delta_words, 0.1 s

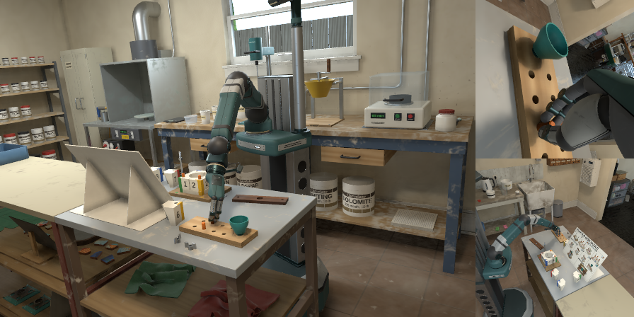R -120 486 1112, -27 96 -1, 7 1 -100, 4, tips 16 36 124, 23 54 125, 6 56 126. Base. Camera 1346, -2 26 97, 100 8 0

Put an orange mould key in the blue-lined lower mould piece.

R left 1 up 19 away 3 tipaway 0 close 4t500505498i499498499m500497499 B500500500
